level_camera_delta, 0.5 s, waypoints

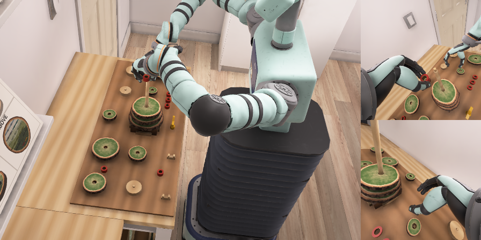R -34 958 1131, 9 91 -40, -97 0 -23, 41, tips 13 13 104, 20 66 105, 5 67 105. L -32 799 955, 16 93 32, 89 0 -45, 19, tips 13 -23 105, 18 -55 105, 4 -53 105. Base. Camera 1083, 7 72 69, 99 -10 0

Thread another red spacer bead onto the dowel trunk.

R499500500500500500501t500500500i500500500 L490487524500507499499t500498500i500500500m500499500 B500500500
